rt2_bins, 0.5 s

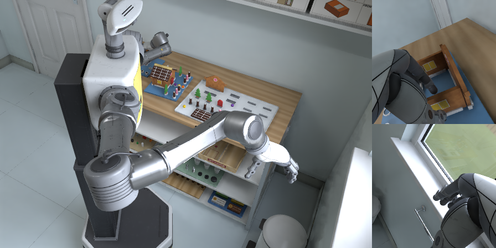R 543 -443 496, 0 0 -100, 100 0 0, 104, tips 9 -10 133, 25 112 135, 7 113 135, -11 113 131. L 106 887 64, 4 24 -97, 89 -44 -7, 17, tips 15 -27 134, 17 -74 136, 7 -46 79, -11 -43 71. Base. Camera 251 -1039 1265, 5 72 -69, 100 -3 4

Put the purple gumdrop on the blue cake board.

0 128 128 128 128 128 128 0 128 128 128 128 128 128 128 128 128 128 128 128 132 125 163 127 127 124 213 128 128 128 128 128 128 127 127 128 128 128 128 128 128 128
